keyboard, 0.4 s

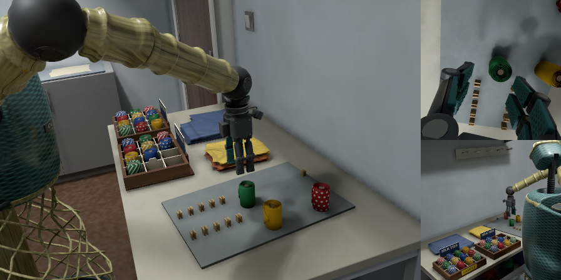R 38 487 919, 0 100 0, 30 0 -95, 62. Base. Camera 630, -4 41 91, 100 9 0

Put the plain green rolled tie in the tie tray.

> d10 f21 s12
